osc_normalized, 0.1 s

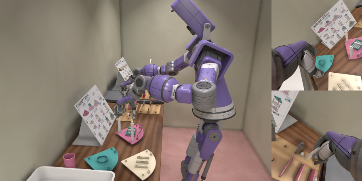R 561 -433 897, 0 0 -100, 100 0 0, 14, tips 15 32 125, 23 63 125, 6 59 126, -10 40 66. L 414 314 1052, 0 0 -100, -97 25 0, 70, tips 15 -4 124, 24 -89 125, 7 -89 125, -10 -40 66. Base. Camera 202 1408 1566, 14 -94 -32, -99 -14 -1

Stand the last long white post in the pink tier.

[0.000, 0.000, 0.000, 0.000, 0.000, 0.000, 0.72, 0.000, 0.000, 0.000, 0.000, -0.006, 0.003, 0.000, 0.006, 0.001, 0.000, 0.000, 0.000, 0.000, 0.000, 0.000, 0.000, 0.000, 0.000, -0.47, 0.000, 0.000, 0.000, 0.000, 0.000, 0.000, 0.000, 0.000, 0.000, 0.000, 0.000, 0.000, 0.000, 0.000, 0.000]
